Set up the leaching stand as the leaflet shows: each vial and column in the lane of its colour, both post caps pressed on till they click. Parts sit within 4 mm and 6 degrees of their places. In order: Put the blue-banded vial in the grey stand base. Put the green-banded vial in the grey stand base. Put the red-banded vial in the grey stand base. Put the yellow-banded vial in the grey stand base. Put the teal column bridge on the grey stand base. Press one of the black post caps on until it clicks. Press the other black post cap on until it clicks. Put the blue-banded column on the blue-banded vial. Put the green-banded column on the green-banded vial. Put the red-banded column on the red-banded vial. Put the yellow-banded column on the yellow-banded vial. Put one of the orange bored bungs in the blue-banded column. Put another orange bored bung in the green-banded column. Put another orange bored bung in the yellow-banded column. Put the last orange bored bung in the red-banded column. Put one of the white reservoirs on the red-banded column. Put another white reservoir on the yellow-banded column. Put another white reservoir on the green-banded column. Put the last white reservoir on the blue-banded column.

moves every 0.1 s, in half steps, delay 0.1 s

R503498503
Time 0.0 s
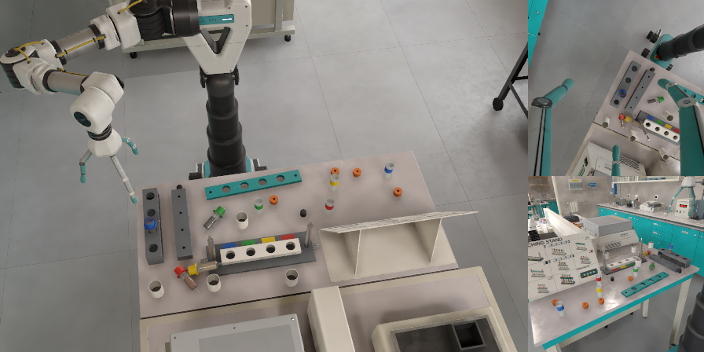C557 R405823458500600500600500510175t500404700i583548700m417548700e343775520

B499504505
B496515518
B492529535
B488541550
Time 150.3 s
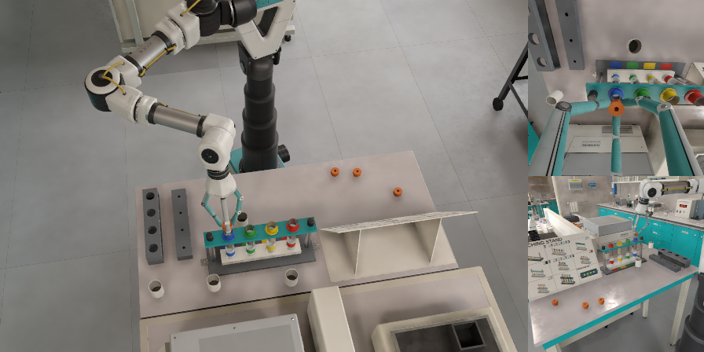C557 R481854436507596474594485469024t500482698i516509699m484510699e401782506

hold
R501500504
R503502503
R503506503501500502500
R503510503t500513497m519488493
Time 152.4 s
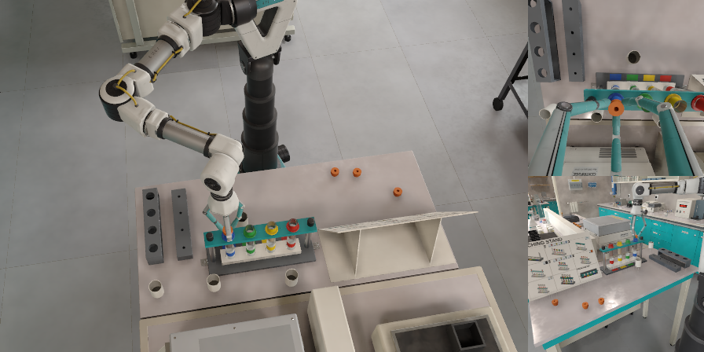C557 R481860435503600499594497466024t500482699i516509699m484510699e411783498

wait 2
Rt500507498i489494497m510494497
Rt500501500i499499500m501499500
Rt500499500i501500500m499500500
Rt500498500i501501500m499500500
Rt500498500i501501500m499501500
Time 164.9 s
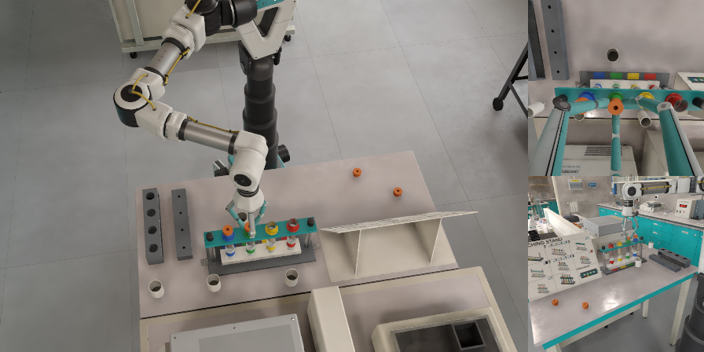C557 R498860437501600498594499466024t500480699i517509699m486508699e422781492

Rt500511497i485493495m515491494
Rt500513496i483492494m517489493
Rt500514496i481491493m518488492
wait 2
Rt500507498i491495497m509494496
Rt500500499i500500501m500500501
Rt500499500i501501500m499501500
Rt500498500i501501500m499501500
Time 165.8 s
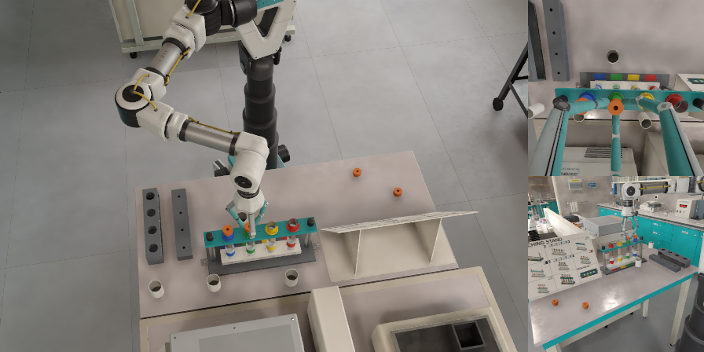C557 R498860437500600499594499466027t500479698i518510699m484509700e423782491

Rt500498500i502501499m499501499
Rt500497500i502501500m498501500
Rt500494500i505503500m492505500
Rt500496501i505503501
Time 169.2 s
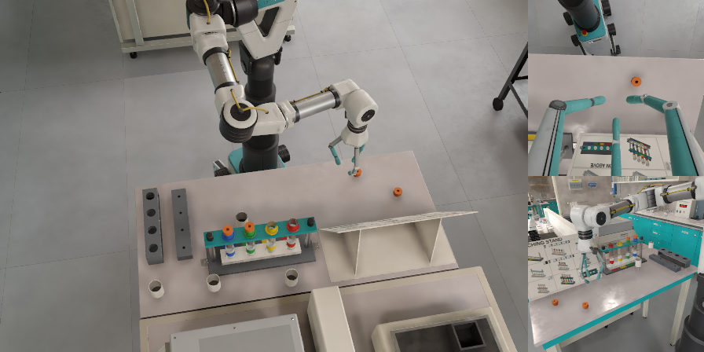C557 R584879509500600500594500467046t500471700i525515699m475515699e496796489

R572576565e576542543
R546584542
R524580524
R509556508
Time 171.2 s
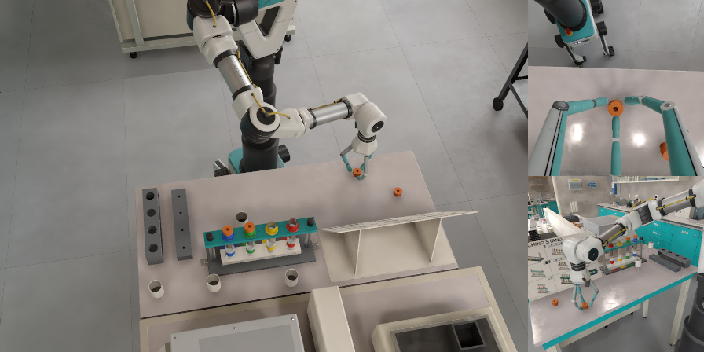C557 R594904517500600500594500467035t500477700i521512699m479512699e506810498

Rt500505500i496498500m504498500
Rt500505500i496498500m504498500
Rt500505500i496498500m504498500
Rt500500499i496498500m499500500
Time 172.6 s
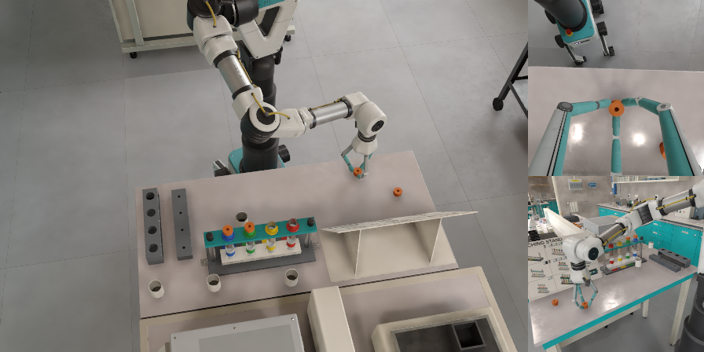C557 R594901517500600500594500467024t500483699i516509699m483510699e506809497

R488396489
R468392472497500500500
R445402452496500501500
R424422433493500501500
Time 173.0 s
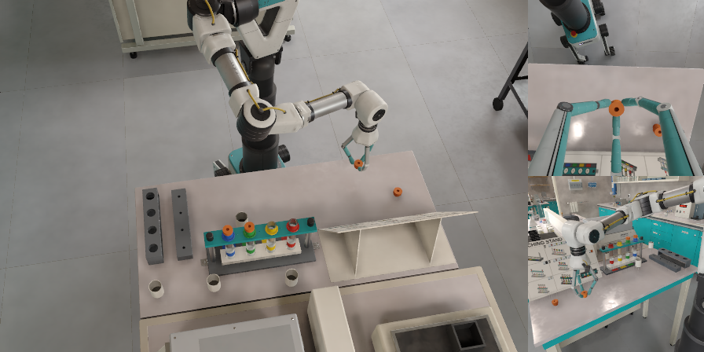C557 R589885513501600498594499467024t500483699i516509699m483510699e500800492

R415438423493500501500
R408450418493500501500e399458463
R409454415492500499500i487493495
R406456415492500499500
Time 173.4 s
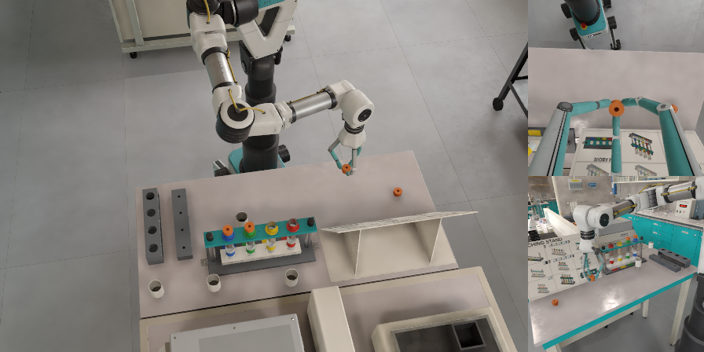C557 R575876499501600494594497467024t500483699i516509699m483510699e484793485

R407456416492500499500
R407456416492500499500
R406456415492500499500
R406456415493500501500e397466496
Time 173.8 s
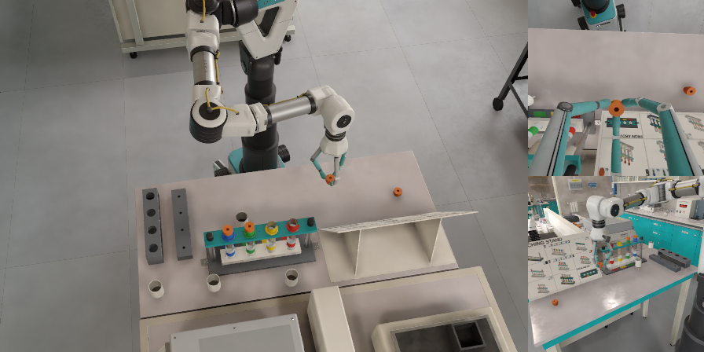C557 R559869484503599489594494467024t500483699i516510699m483510699e466788482

R406456415493500501500e401464501
R409456415492500499500
R407456416492500499500
R406456415490500501500
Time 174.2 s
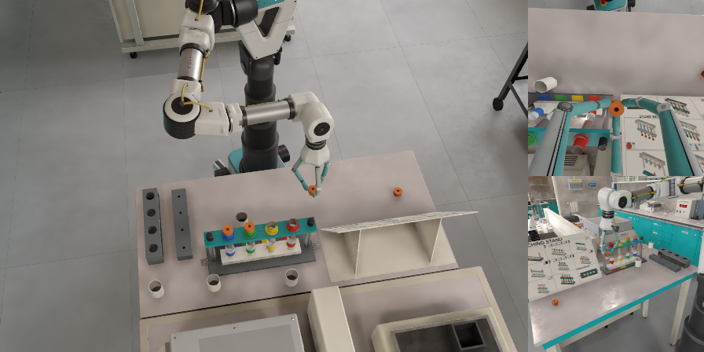C557 R544862469503599485594492467024t500483699i516510699m483510699e450783483

R406456415490500501500
R406456415490500501500
R407454414492502499500e417476524
R407456416492502499500
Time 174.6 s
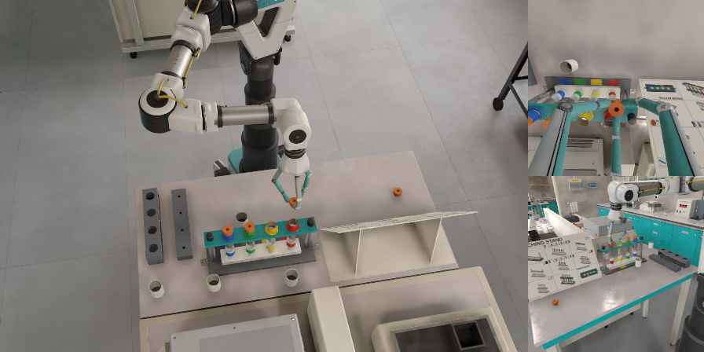C557 R528855454504598480594490468024t500483699i516510699m483510699e435779486

R411462421492500499500
R431490438
R454518458496500501500
R477526480
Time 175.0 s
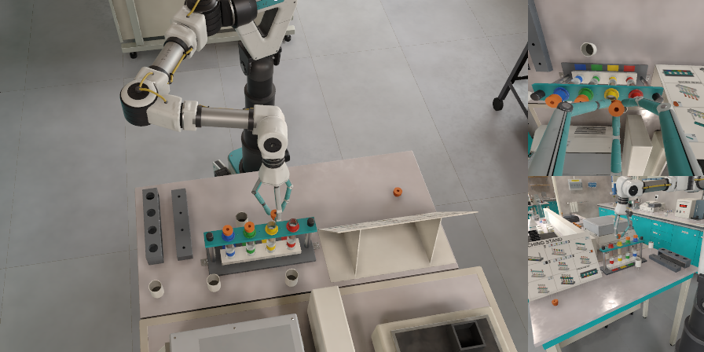C557 R515852442504597477594488468024t500483699i516510699m483510699e426778490

R491518492
hold
Rt500510497i488492496m514492495
hold
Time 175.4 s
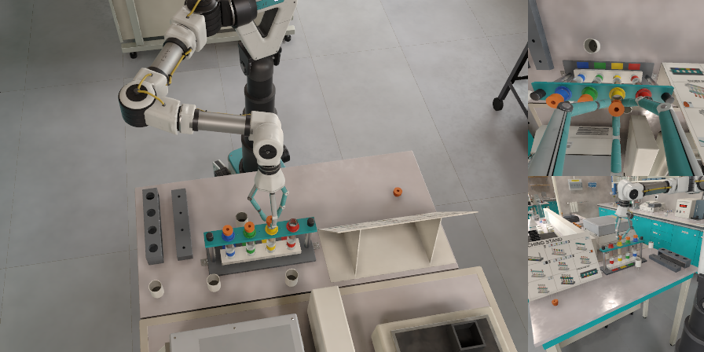C557 R514855441504597476594489468024t500483699i516510699m483510699e425779490

R503498503
R503498503499500498500
hold
hold
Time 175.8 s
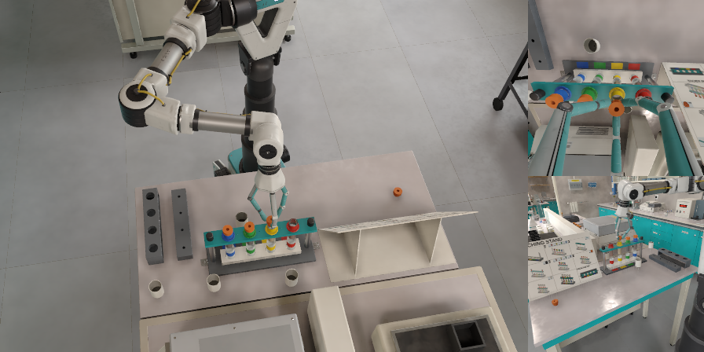C557 R514855441504597476594488468024t500483699i516509699m483510699e425780490

hold
R501500504
R501504504497500500500
R500508503
R500510503
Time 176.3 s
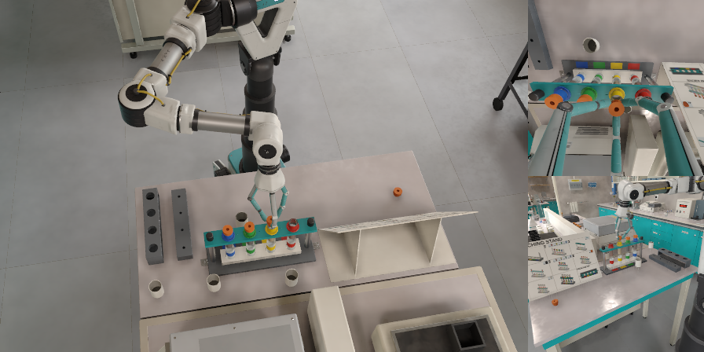C557 R514855441504597475594488468024t500483699i516509699m483510699e425780490

R500508506
R499506508
R501502510
hold
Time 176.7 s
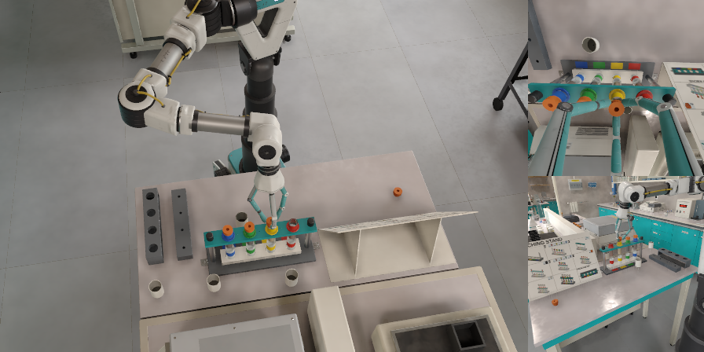C557 R514857441504597475594487468024t500483699i516509699m483510699e424781491

R501500504
R501502502506500500500
R502504496513500502500
R503504492524500503500
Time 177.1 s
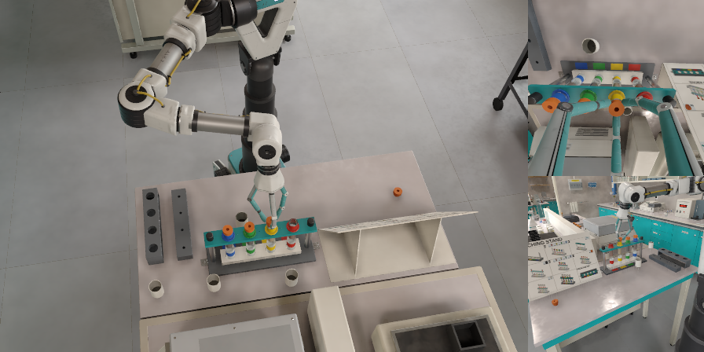C557 R514858442504597476594488468024t500483699i516509699m483510699e425781490

R504504489530500504500
R504504486534500505500e545488482
R502504490528500505500
R503502495518500503500
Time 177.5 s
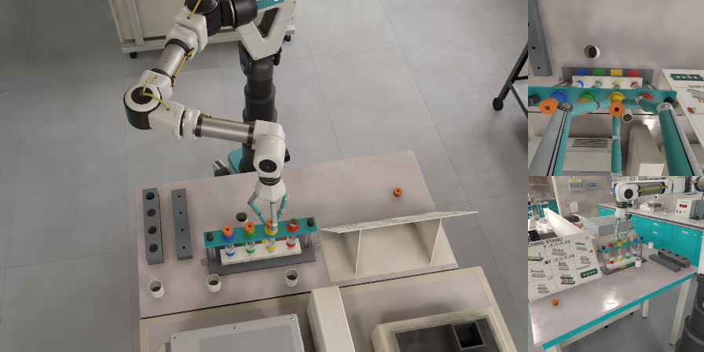C557 R514859440502600493594496466024t500483699i516509699m483510699e432779488

R501502502
R501500504
hold
Ri486492495m515490495
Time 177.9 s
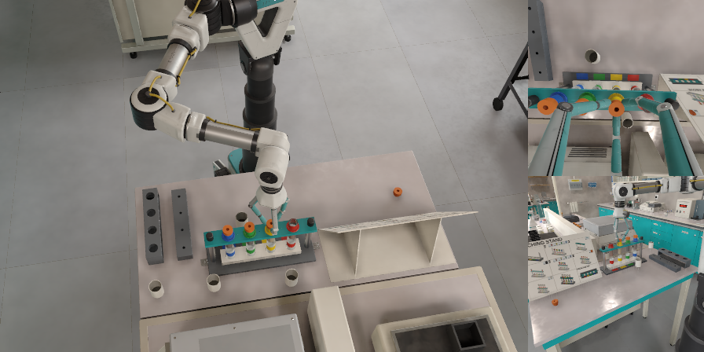C557 R514860440501600499594498466024t500483699i516509699m483510699e433779487

Rt500512496i484491494m517489493
Rt500513496i483490493m518488493
Rt500511496i485492494m516490494
Rt500504499i494497498m506496498
Rt500499500i501500500m499500500
Rt500499500i501501500m499501500
Rt500498500i502501500m499501500
Rt500498500i502501500m498501500
Rt500494500i504502500m496502500
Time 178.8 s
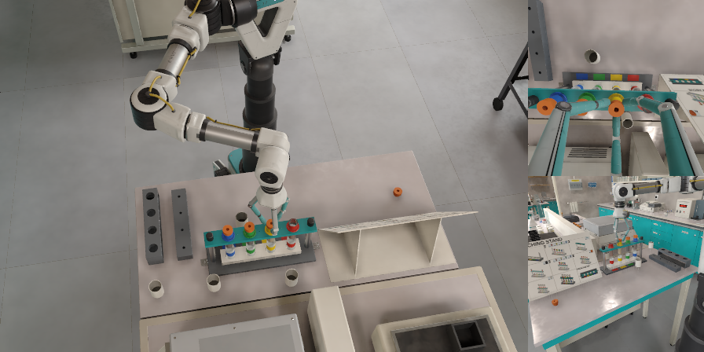C557 R514860440501600499594498466029t500480699i518511699m481512699e433779487

Rt500492500i506503500m494503500
Rm496502500
hold
hold
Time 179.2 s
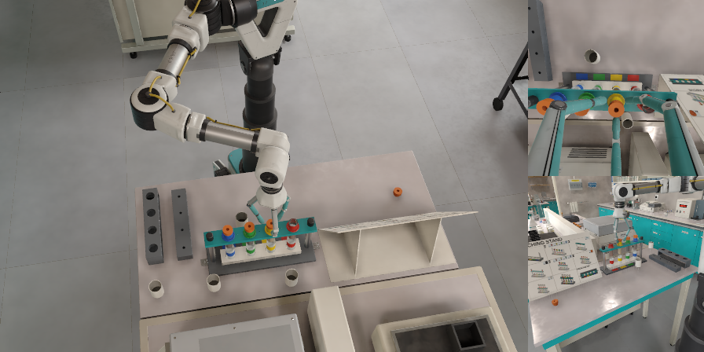C557 R514860440501600499594498466043t500472699i524514699m476514699e433779487

hold
R500474503
R505452506t500498500i502501500m499501500
R530438516
R559444531
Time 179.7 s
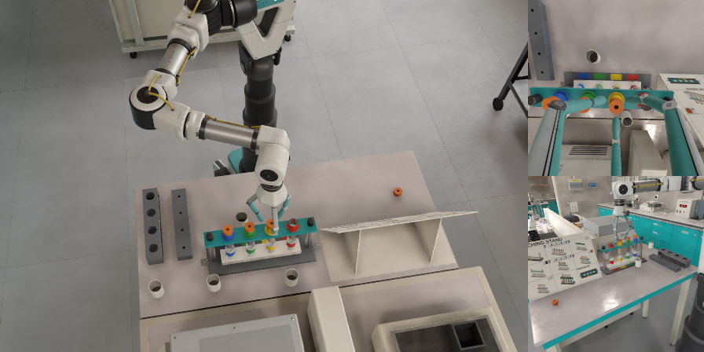C557 R515854441501600498594498466046t500471699i525514699m475515699e434777487

R590472547500500497500
R608500555e568500481
R616522561
R619530561500500497500
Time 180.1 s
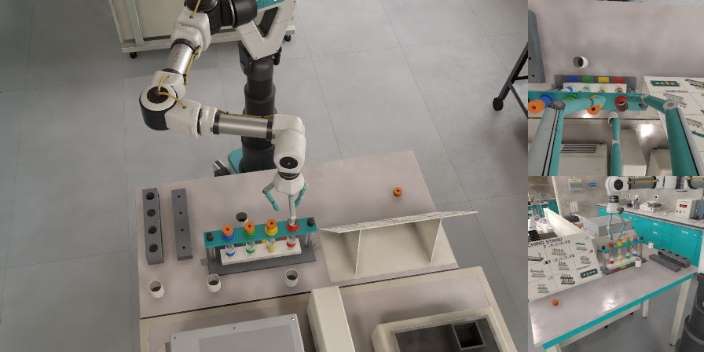C557 R531853448502600498594497466046t500470699i526515699m475515699e444777484

R620534563
R620534563499500496500
R621534564e590522494
R621534564e594522499
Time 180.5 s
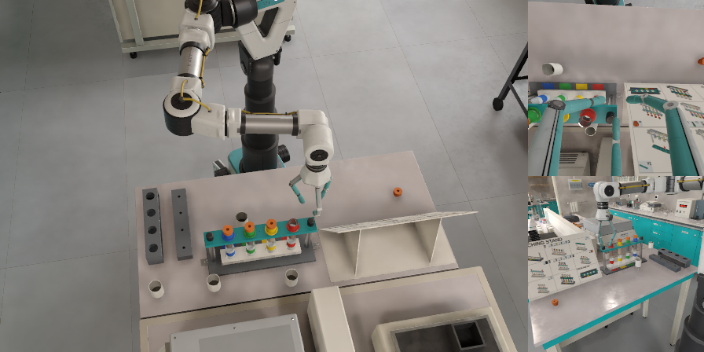C557 R551858458504600498594496466046t500470699i526515699m475515699e459780482

R621536564499500496500e599520502
R621536564
R622534562499500496500
R620534563
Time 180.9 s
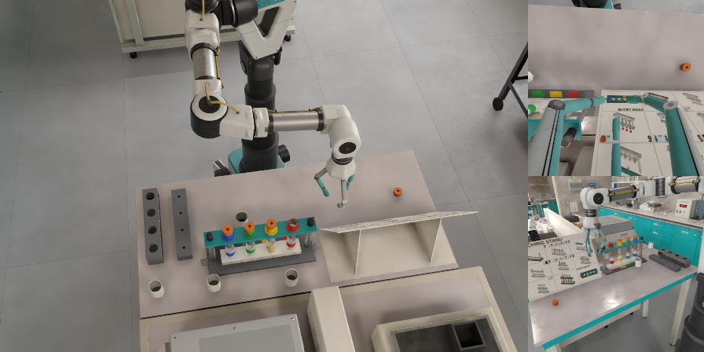C557 R571865468505600498594495466046t500470699i526515699m475515699e477784483

R620534563499500496500
R620534563e607524529
R620536563499500496500e609520535
R620534563
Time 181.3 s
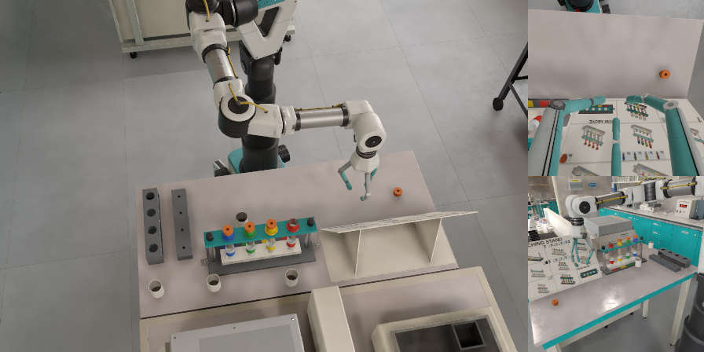C557 R591871478506600498594493466046t500470699i526515699m475515699e495788487

R622534562499500496500
R621534564
R621536564499500496500
R617540563
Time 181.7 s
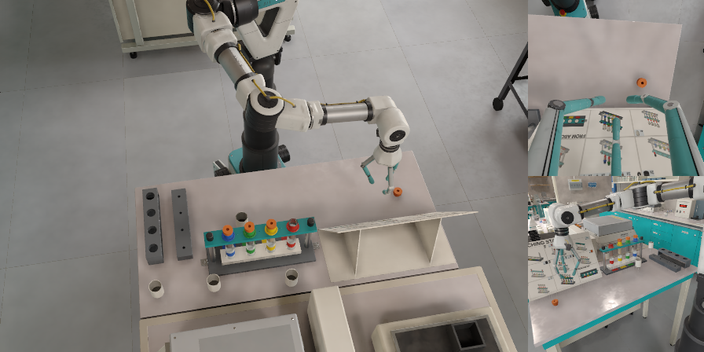C557 R611877488508600498594492466046t500470699i526515699m475515699e514792497

R605556555499500496500
R584576546e589540585
R554584530497500497500
R528578518
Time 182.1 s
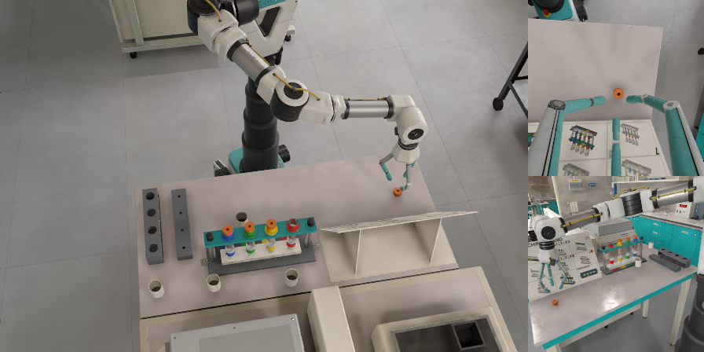C557 R626888495509600499594491466046t500470699i526515699m475515699e530799511

R509556508
R503530503
hold
hold
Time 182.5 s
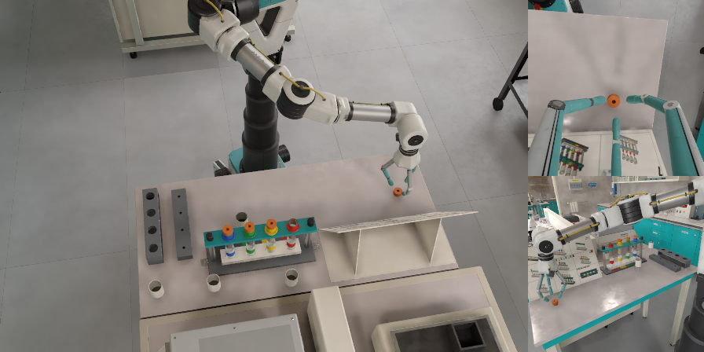C557 R628896496509600498594490466046t500470699i526515699m475515699e532803514

hold
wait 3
R497498503
hold
hold
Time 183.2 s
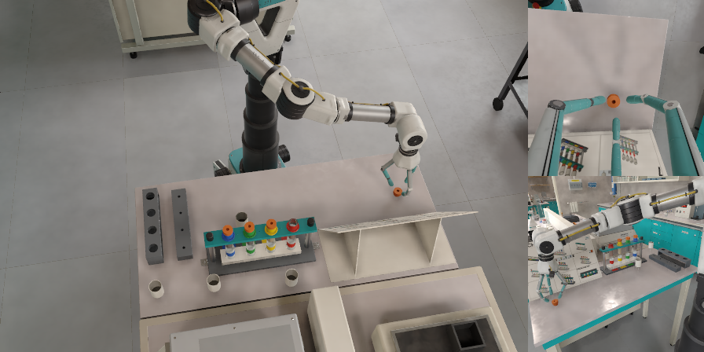C557 R628896496510600498594490466046t500470699i526515699m475515699e532803514

hold
R496514501
R493532501
R493544501
R497544503
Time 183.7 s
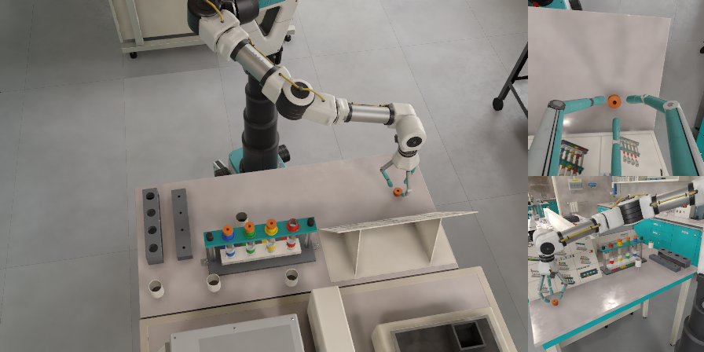C557 R627899496510600498594490466046t500470699i526515699m475515699e532805515

R500530503
hold
R498504501499500498500
Rt500502500i498499500m502498500
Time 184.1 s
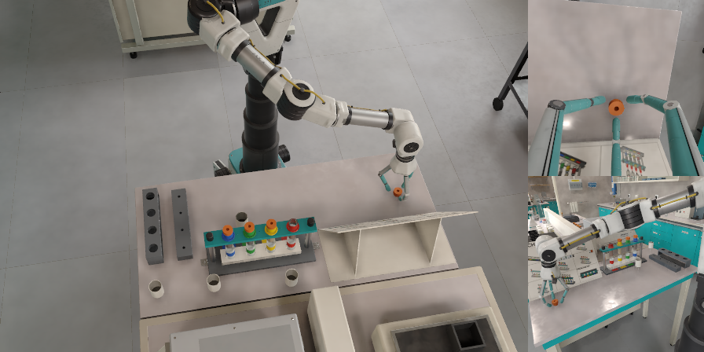C557 R627904496510600498594490466046t500470699i526515699m475515699e533807517

Rt500504500i497498500m504497500
Ri497498500
Rt500504500i497498500m504498500
Rt500504500i497498500m504498500
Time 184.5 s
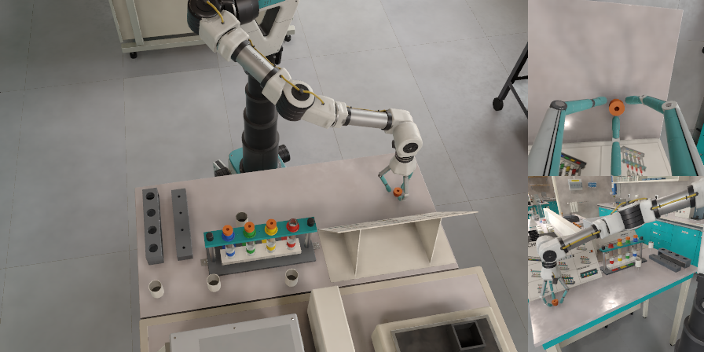C557 R627904496510599497594490466039t500474699i523513699m478512699e532808517

Rt500504500i497498500m504498500
Rt500504500i497498500m504498500
Rt500504500i497498500m504498500
Rt500504500i497499500m504498500
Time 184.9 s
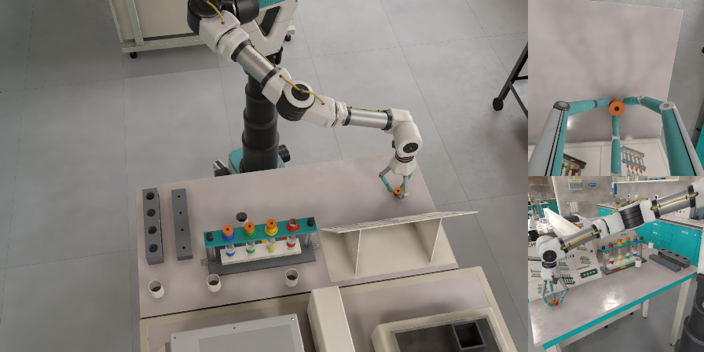C557 R627904496510599497594490466029t500479699i519511699m483510699e532808517

Rt500504500i497498500m499500500
Rt500504499i494497499m506496498
Rt500509497i487493496m514492495
Rt500511496i484491494m518490493
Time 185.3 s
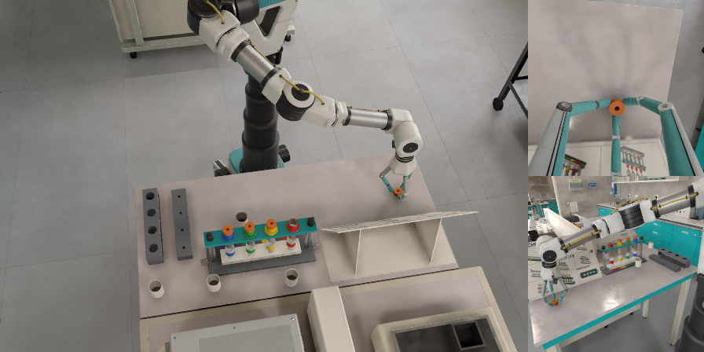C557 R627904496510599497594490466026t500481699i518510699m484509699e532807517

Rt500509497i488493495m514492495
Rt500508497
Rm513493495
Ri488493496
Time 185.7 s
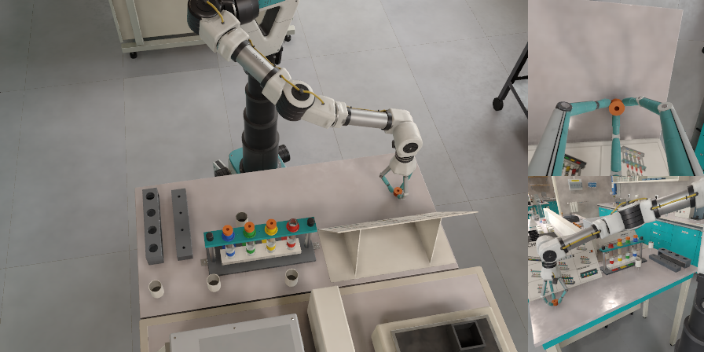C557 R627904496510599497594490466024t500482699i517510699m485509699e532808517

hold
hold
R500474503
R497448503
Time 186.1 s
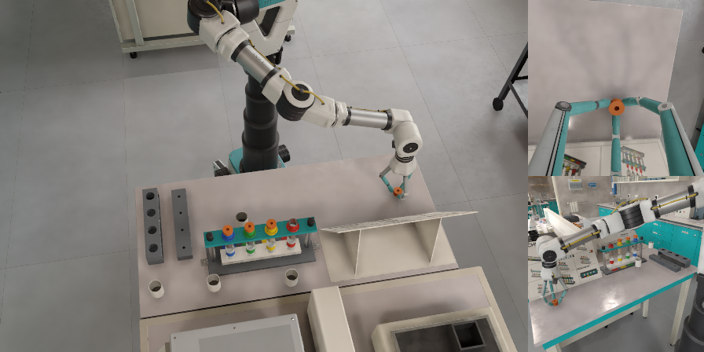C557 R627904496510599498594490466024t500482698i517510699m485509699e532807516

R493414498e482452460
R482396494e471440448
R459392480497500500500
R433402468496500501500
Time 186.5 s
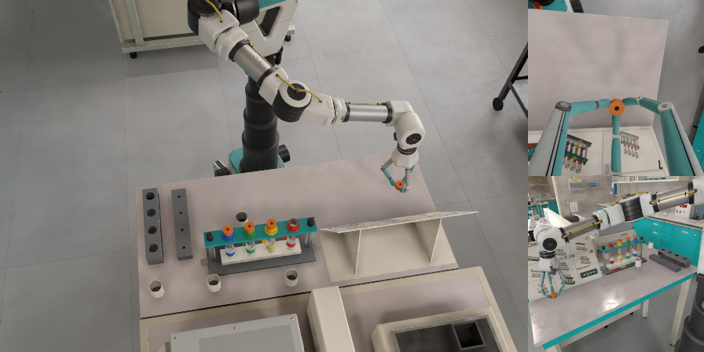C557 R625889494511599497594489466024t500482698i517510699m485509699e527799508

R408420455493500501500t500510497i486492495m515492495
R393438447t500512497i484491495m517491494
R385450443493500501500t500513496i482490494m519490493e389468429
R384454442493500501500e388466438
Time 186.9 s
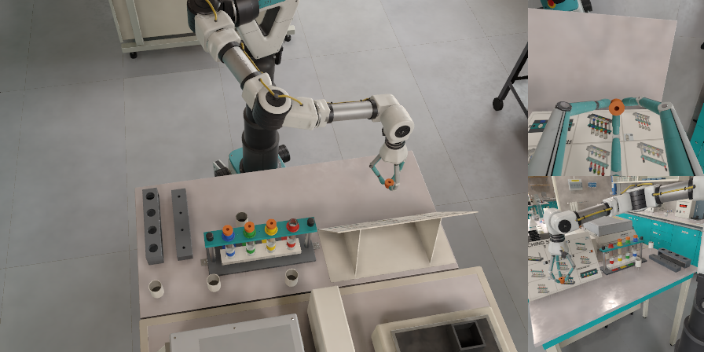C557 R609877486511599493593487467024t500482698i517510699m485509699e509792494

R385454443493500501500i482490493e391464446
R385456443493500501500m518490493
R385456443494500502500
R387456442493500501500
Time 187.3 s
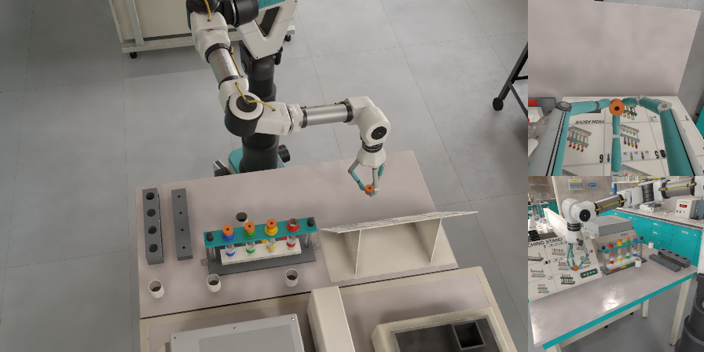C557 R589870475511599488593486467024t500482698i517510699m485509699e490787486

R388456443493500501500
R388456443493500501500e389472482
R387454442491500502500e392470488
R387454442491500502500e391468493
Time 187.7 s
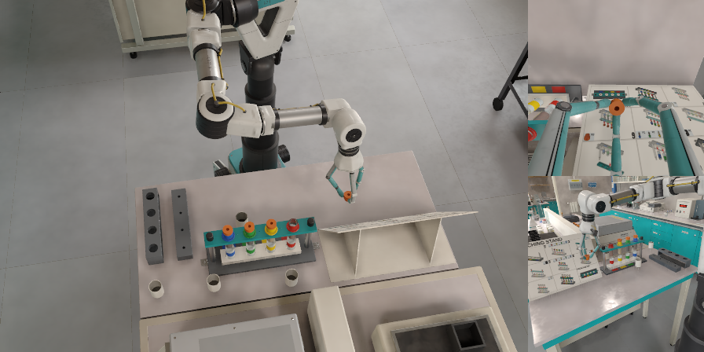C557 R570863465511598484593484468024t500482698i517510699m485509699e471782482

R385456443491500502500e391472499
R385456443493500501500e390476504
R385456443493500501500e394480509
R388456443493500501500e392478516
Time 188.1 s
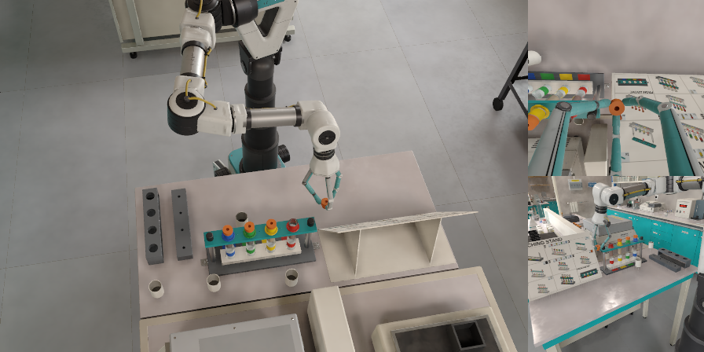C557 R551856454511597479594483469024t500482698i517510699m485509699e453778483

R388456443493500501500
R393464447493500501500
R417490458494502502500
R445518473
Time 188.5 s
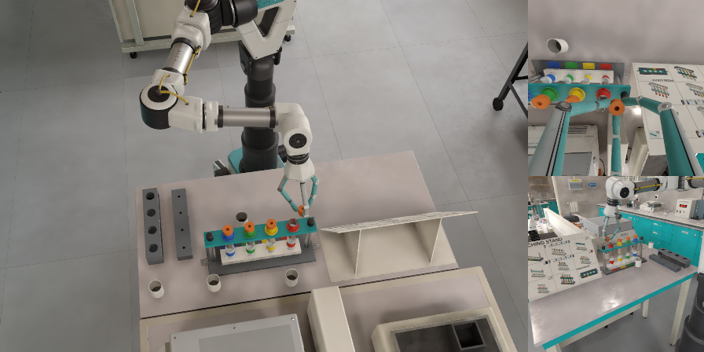C557 R533851445511596475594482470024t500482698i517510699m485509699e437776486

R473526487
R490518495498500501500
hold
hold
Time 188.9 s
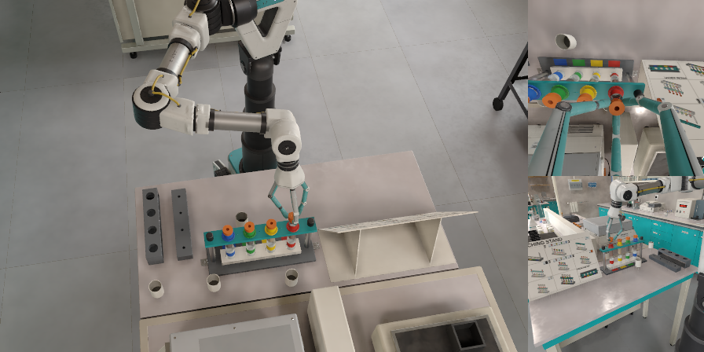C557 R530854443510596475594482469024t500482698i517510699m485509699e435777487

hold
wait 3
R504498505
hold
hold
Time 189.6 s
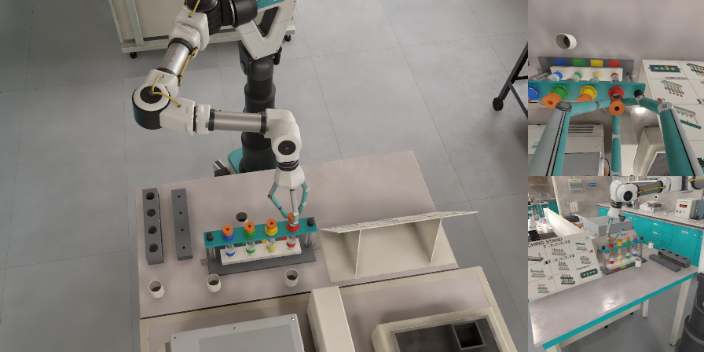C557 R530854443510596475594482469024t500482698i517510699m485509699e435778486

hold
hold
R500500503499500498500
R500504503499500496500
R498508501499498493500
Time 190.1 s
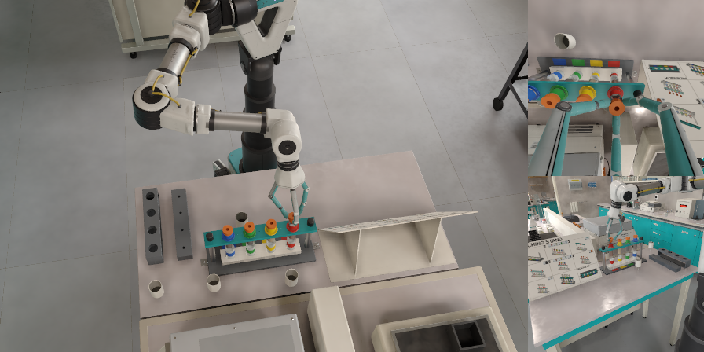C557 R530855443511596474593481469024t500482698i517510699m485509699e434778487

R498510501
R500510503
R501506507
R501502510
